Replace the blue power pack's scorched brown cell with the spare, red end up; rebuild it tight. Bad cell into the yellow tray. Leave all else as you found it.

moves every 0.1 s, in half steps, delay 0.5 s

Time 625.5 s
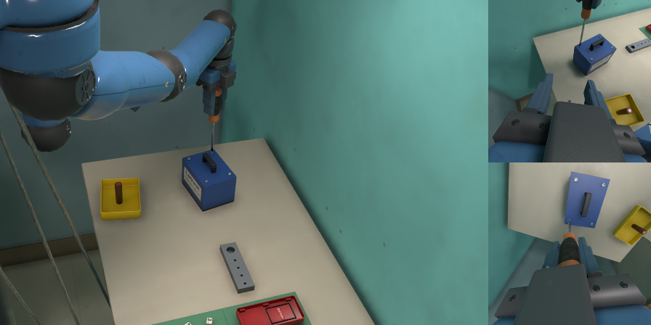C539 R500713562500600500428500431030e473645487 L453719576582556489481510402055e412693503

hold
R498502499500500500500
hold
R500500500
R501492498
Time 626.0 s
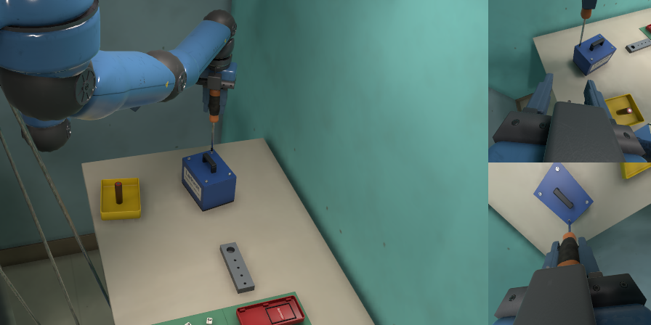C539 R500713562500600500401500513030e473645487 L453719577582556489481510402055e412693503

R500482500499490502500
R500484500499450502500
R500490500500406500500
R498498499500386500500
R498498499500382500500
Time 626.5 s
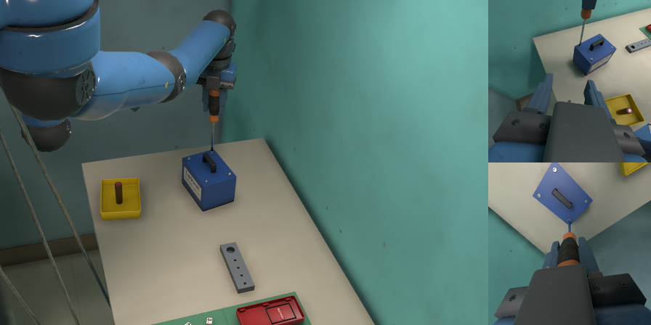C539 R500713562501600500401500515030e473646487 L453719576582556489480510402055e412693503

R500498500500382500500
R500500500500382500500
R499500498500382500500
R499498498500382500500
R501498498500382500500
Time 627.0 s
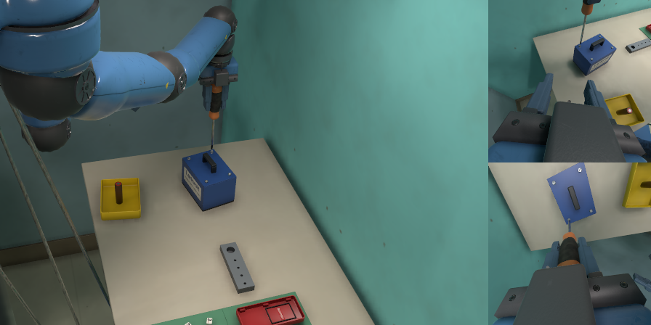C539 R500711562500600500410500457030e473646487 L453719577582556489480510402055e412693503

R500498500500382500500
R500500500499382502500
R500498500500382500500
R501498498500382500500
R501500498498380499500
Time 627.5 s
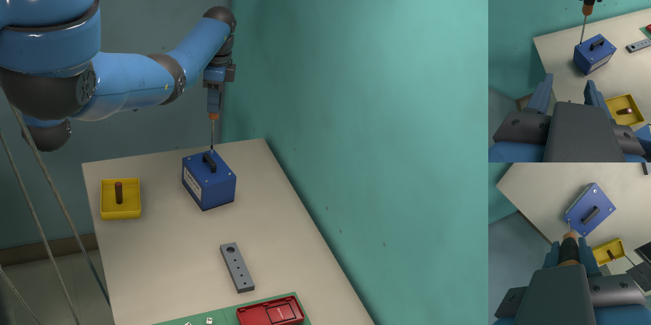C539 R500711562500600500498500400030e473647487 L453719577582556489480510402055e412693503

R500498500500380500500
R500498500500382500500
R501500498500382500500
R500500500500382500500
R500502500500382500500
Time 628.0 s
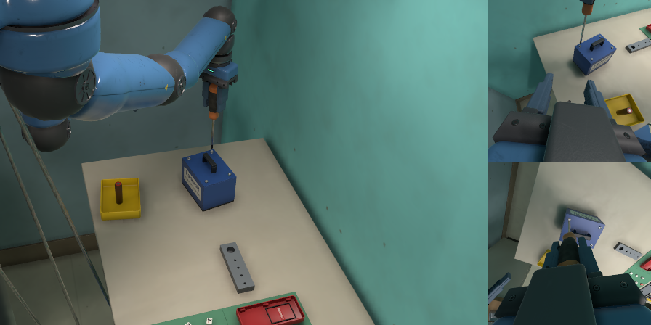C539 R500711562500600500589500455030e473647486 L453719577582556489480510402055e412693503

R500502500500382500500
R500504500500382500500
R500504500500390500500
R500508500500430500500
R500512500500484500500
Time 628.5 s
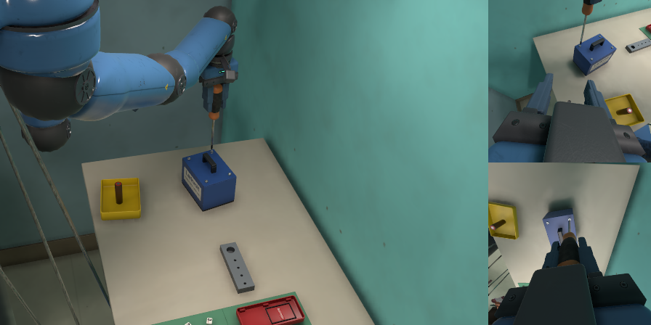C539 R500710562500600500586500552030e473646487 L453719577582556489480510402055e412693503

R500508500500546500500
R499504498500594500500
R499502498500614500500
R501502498500618500500
R501502498500620500500
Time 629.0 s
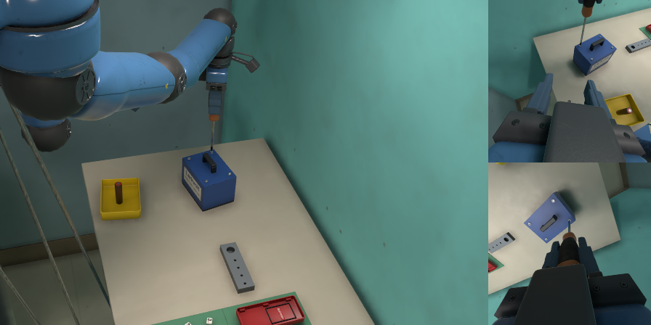C539 R500712562500600500496500600030e473646487 L453719577582556489481510402055e412693503

R499502498500618500500
R498502499500618500500
R498502499500618500500
R498502499500618500500
R500502500499620502500
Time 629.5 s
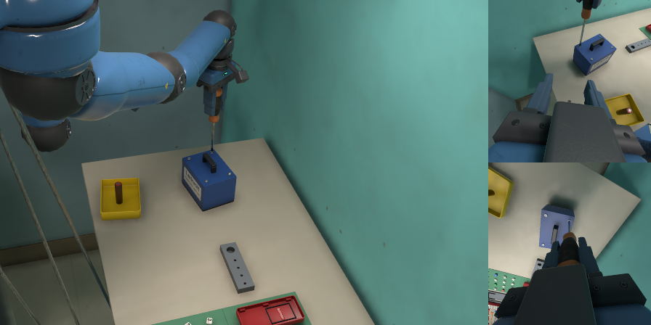C539 R500713562500600500559500580030e473646487 L453719576582556489481510402055e412693503

R500502500499620502500
R499502498500618500500
R498502499500618500500
R498502499500618500500
R498502499500618500500
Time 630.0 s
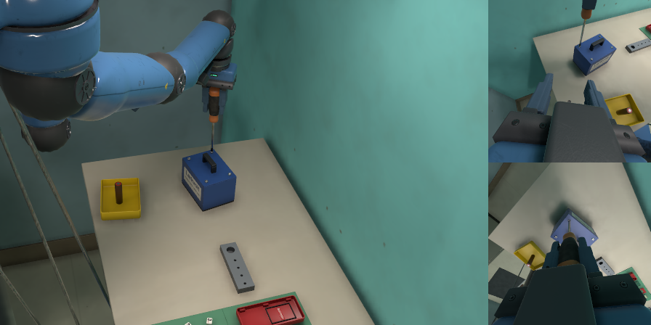C539 R500713562501600500596499471030e473646487 L453719576582556489480510402055e412693503

R500502500500618500500
R500502500501618502500
R501502498501618502500
R500502500500618500500
R498502499500618500500
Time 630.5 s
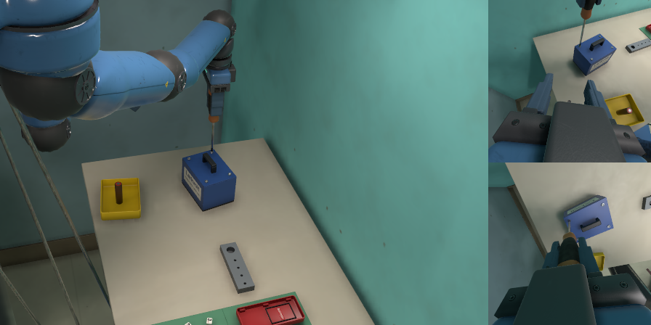C539 R500713562501600500515500401030e473645487 L453719576582556489480510402055e412693503

R498502499500618500500
R500502500500610500500
R500502500499570502500
hold
R498502499500504500500
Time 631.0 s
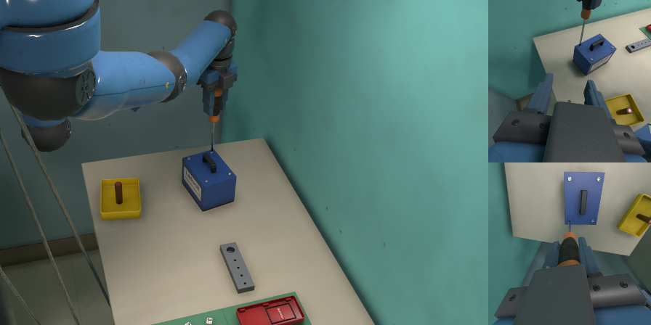C539 R500713562500600500425500434030e473645487 L453719576582556489480510402055e412693503

hold
hold
R500492500
R501482498499490502500
R500482500499450502500
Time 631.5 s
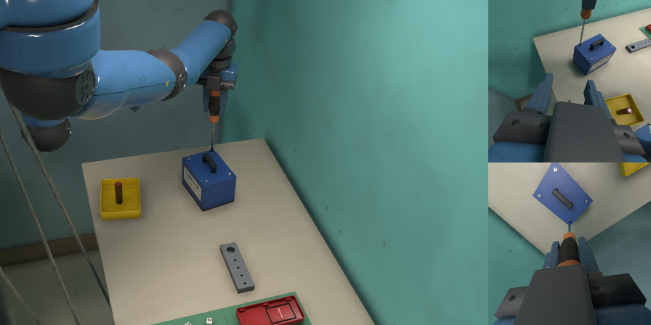C539 R500713562500600500401500515030e474645487 L453719576582556489480510402055e412693503

R498492499500406500500
R498498499502386501500
R498500499500382500500
R500498500500380500500
R500498500500382500500
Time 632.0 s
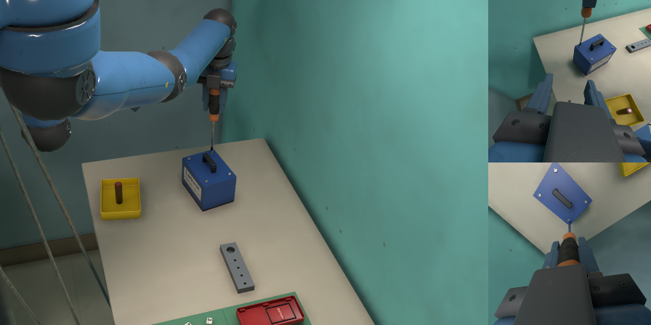C539 R500711562500600500401500513030e473646487 L453719577582556489481510402055e412693503

R501498498500382500500
R499498498500382500500
R499500498500382500500
R500500500500382500500
R500498500500382500500
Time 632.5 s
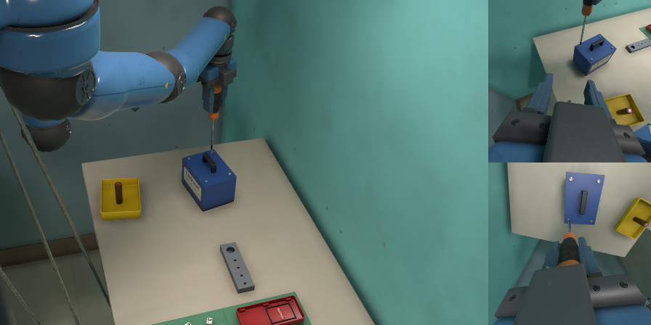C539 R500711562500600500437500422030e473646487 L453719577582556489481510402055e412693503

R500496500500382500500
R501498498500380500500
R501500498500380500500
R501500498498382499500
R500498500498382499500
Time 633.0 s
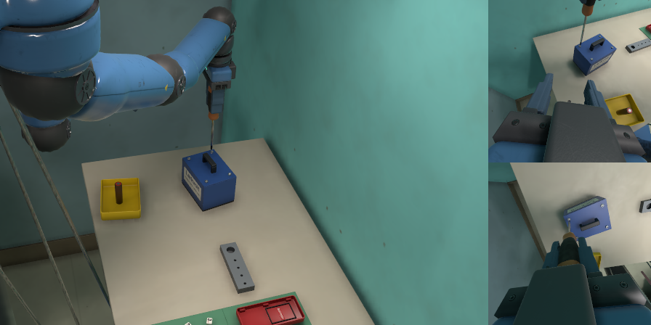C539 R500711562500600500542500409030e473647487 L453719577582556489480510402055e412693503

R501498502500382500500
R500500500500382500500
R501502498500382500500
R500504500500382500500
R500504500500382500500
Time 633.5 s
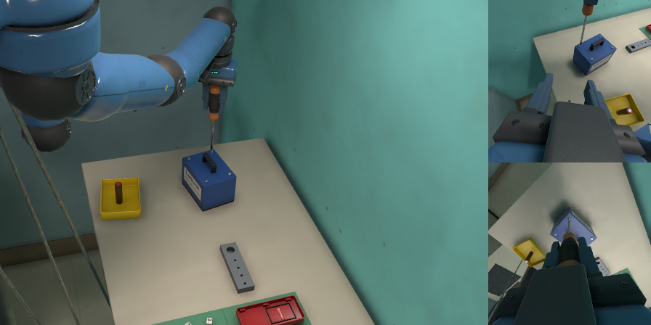C539 R500711562500600500599500487030e473647486 L453719577582556489480510402055e412693503

R500504500500390500500
R500508500500430500500
R500510500500484500500
R500508500500546500500
R501504498500594500500
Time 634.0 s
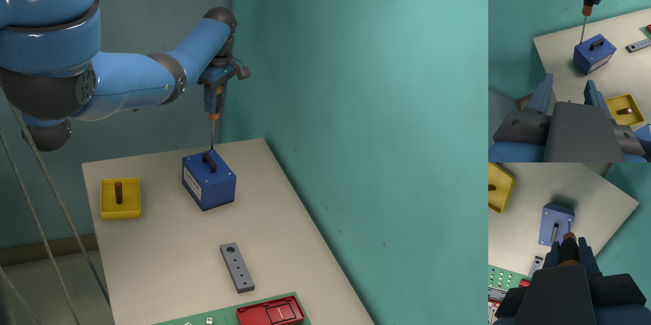C539 R500711562500600500545500589030e473646487 L453719577582556489480510402055e412693503

R499502498500614500500
R499502498500618500500
R499502498500620500500
R499502498500620500500
R499502498500618500500
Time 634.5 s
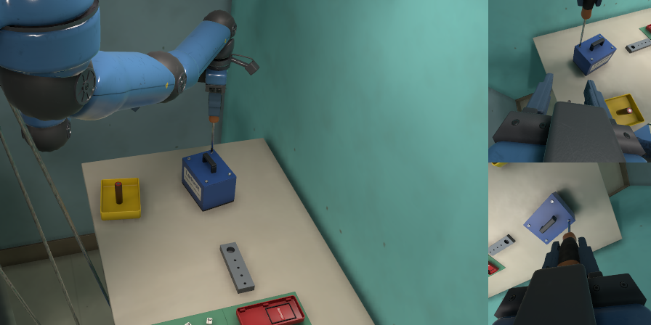C539 R500713562500600500510500600030e473645487 L453719577582556489481510402055e412693503

R498502499499618502500
R500502500499618502500
R498502499499618502500
R498502499500618500500
R498502499500618500500
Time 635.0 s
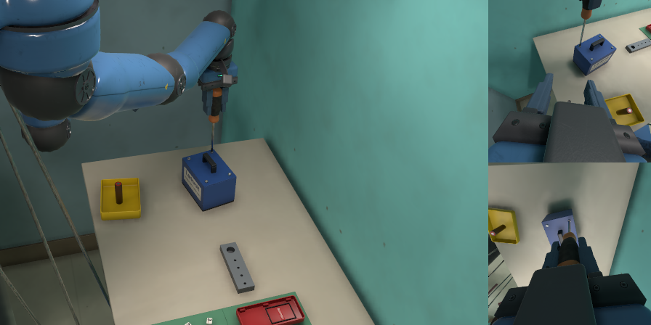C539 R500713562501600500593499536030e473647487 L453719577582556489480510402055e412693503

R498502499499618502500
R498502499499618502500
R498502499500618500500
R498502499500620500500
R501502498501620502500
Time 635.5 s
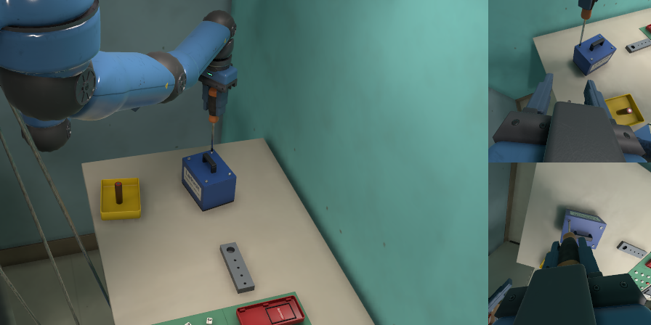C539 R500713562501600500573500432030e473646487 L453719576582556489480510402055e412693503

R501502498501618502500
R500502500500618500500
R498502499500618500500
R500502500500618500500
R500502500499610502500
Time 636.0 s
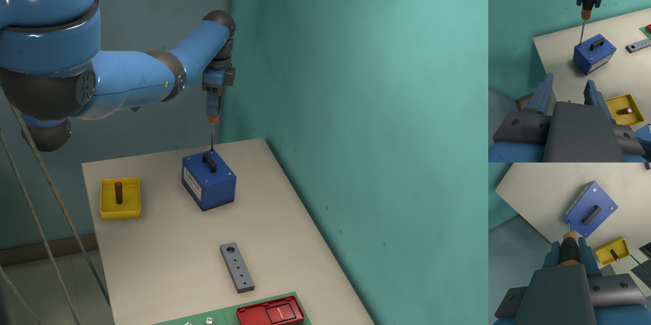C539 R500713562501600500471500404030e473645487 L453719576582556489480510402055e412693503

R500502500499570502500
hold
hold
hold
R498492499
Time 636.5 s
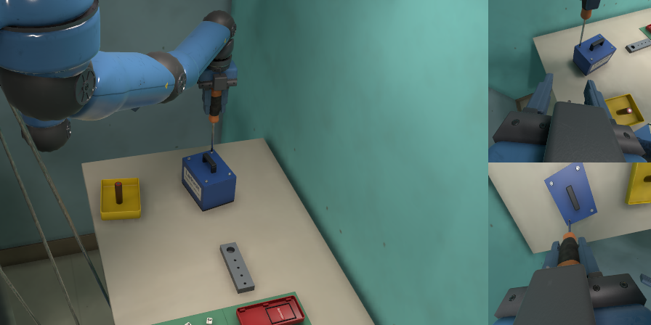C539 R500713562500600500401500484030e473645487 L453719576582556489480510402055e412693503

R498482499500492500500
R498482499500450500500
R499492498500406500500
R500498500500386500500
R500498500500382500500
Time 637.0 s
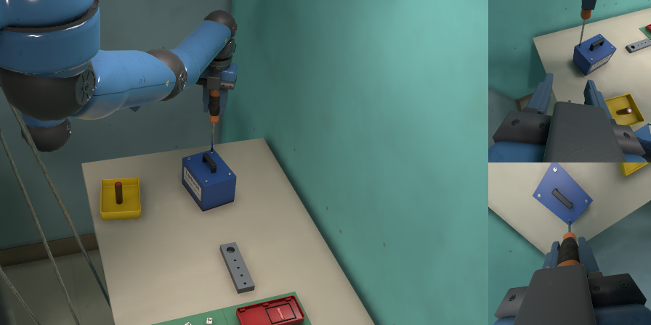C539 R500713562500600500401500515030e474645487 L453719576582556489480510402055e412693503

R500498500500382500500
R498500499500382500500
R498500499499380502500
R501498498499382502500
R501498498500382500500
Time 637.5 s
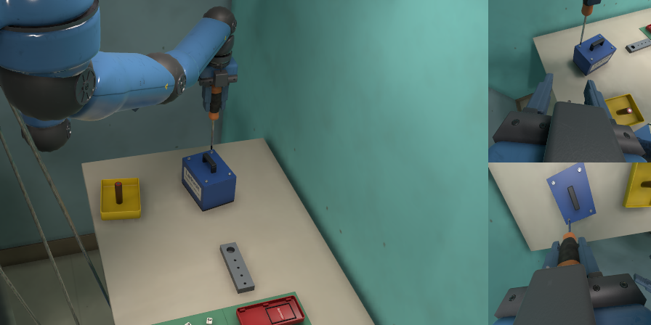C539 R500711562500600500409500458030e473646487 L453719577582556489480510402055e412693503

R501498498500382500500
R501498498500382500500
R500498500500382500500
R501500498500382500500
R500498500500380500500
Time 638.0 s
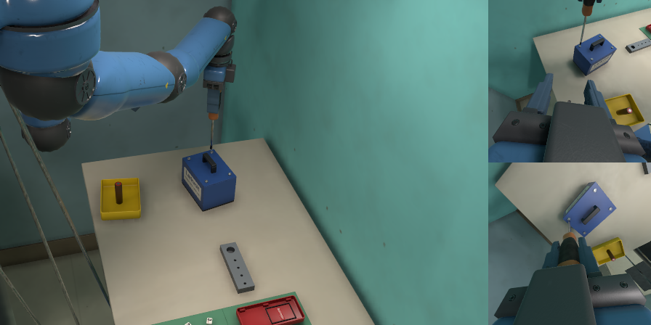C539 R500711562499600500498500400030e473646487 L453719577582556489480510402055e412693503

R501500498500380500500
R500498500500382500500
R500500500500382500500
R500500500500382500500
R500502500500382500500
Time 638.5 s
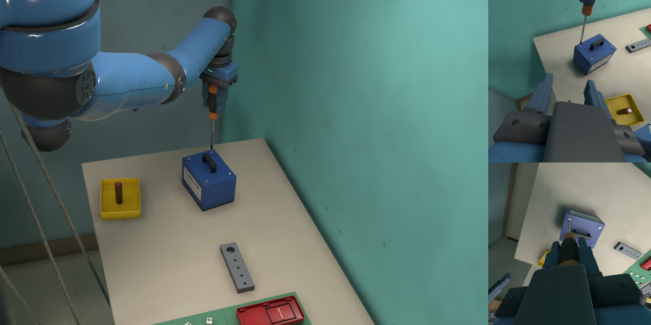C539 R500711562500600500589500455030e473646487 L453719577582556489480510402055e412693503

R500502500500382500500
R502502501500382500500
R502504501500390500500
R500508500500432500500
R498512499500484500500
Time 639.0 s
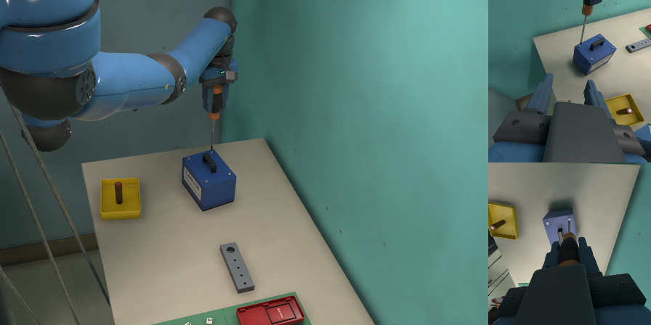C539 R500711562500600500580500561030e473646487 L453719577582556489480510402055e412693503

R498508499500544500500
R499504498500594500500
R501502498500614500500
R501502498500618500500
R499502498500620500500
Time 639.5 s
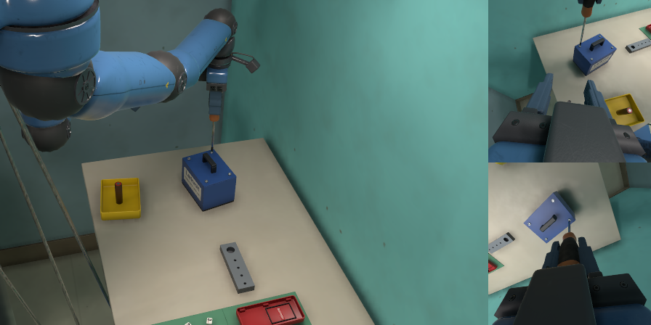C539 R500712562500600500496500600030e473645487 L453719577582556489481510402055e412693503

R499502498500618500500
R499502498500618500500
R498502499500618500500
R498502499499618502500
R498502499499618502500
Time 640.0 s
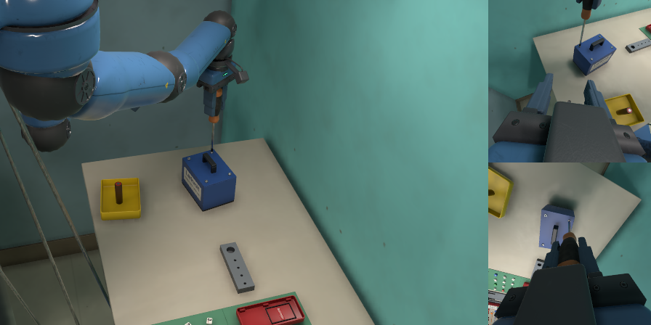C539 R500713562500600500568500573030e473646487 L453719576582556489481510402055e412693503

R498502499499618502500
R498502499499618502500
R498502499500620500500
R498502499500620500500
R498502499499618502500
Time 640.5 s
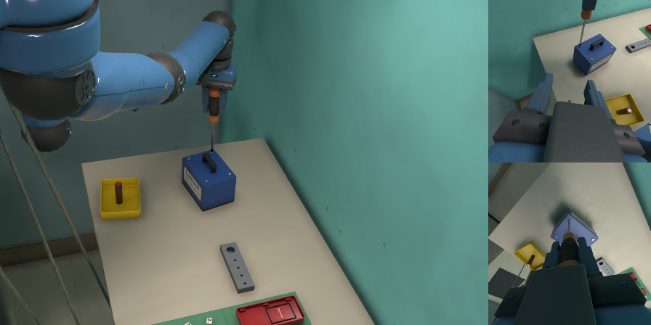C539 R500713562501600500596499471030e473646487 L453719576582556489480510402055e412693503

R500502500499618502500
R500502500499618502500
R498502499500618500500
R498502499500618500500
R498502499500618500500
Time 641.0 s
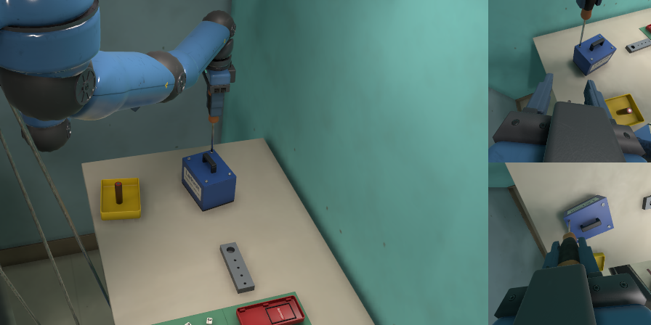C539 R500713562501600500515500401030e473646487 L453719576582556489481510402055e412693503

R501502498502618501500
R501502498502610501500
R500502500499570502500
hold
hold
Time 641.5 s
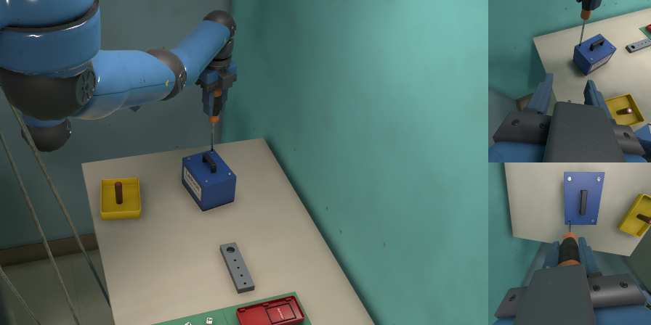C539 R500713562500600500418500443030e473645488 L453719576582556489480510402055e412693503

R498502499500500500500
hold
hold
R501492498
R501482498499490502500
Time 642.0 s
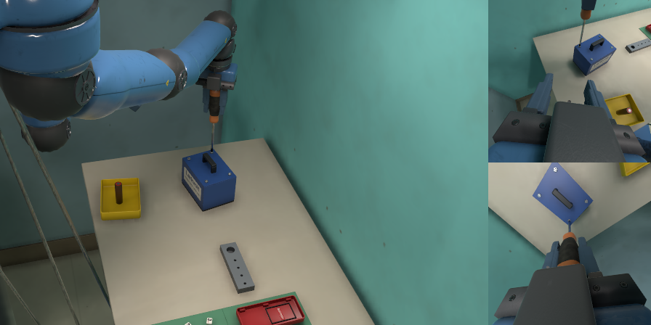C539 R500713562500600500401500515030e474644488 L453719576582556489481510402055e412693503

R500482500499450502500
R498492499500406500500
R498498499502386501500
R498498499500382500500
R500498500500382500500
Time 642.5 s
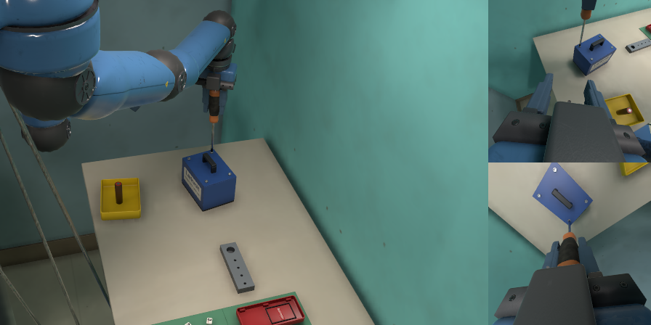C539 R500713562500600500401500515030e473646487 L453719577582556489481510402055e412693503

R500498500500382500500
R500500500500382500500
R500500500500382500500
R499498498500382500500
R501498498500380500500
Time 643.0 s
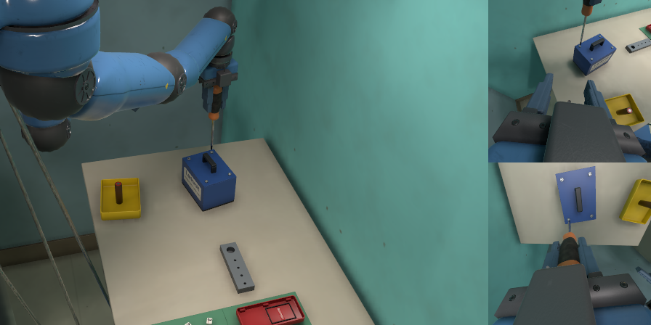C539 R500711562500600500421500439030e473646487 L453719577582556489480510402055e412693503

R501500498500382500500
R500498500500382500500
R500498500500382500500
R500498500500382500500
R501498498498382499500
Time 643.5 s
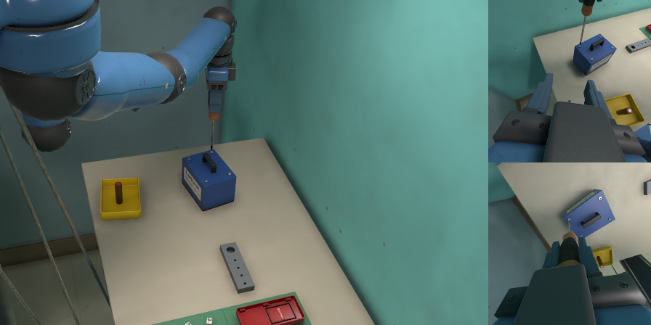C539 R500711562500600500520500402030e473646487 L453719577582556489480510402055e412693503

R501500498498382499500
R500500500500380500500
R500500500500380500500
R500502500500382500500
R500502500500382500500
